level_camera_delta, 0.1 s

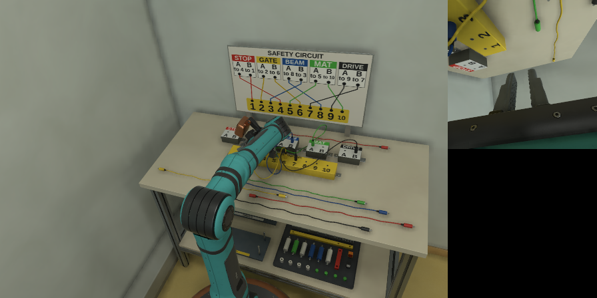R -59 1000 1142, -66 65 37, -49 1 -87, 20. Base. Camera 1150, -9 66 75, 99 14 0

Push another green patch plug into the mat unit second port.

R459549474500490501500 B500500500
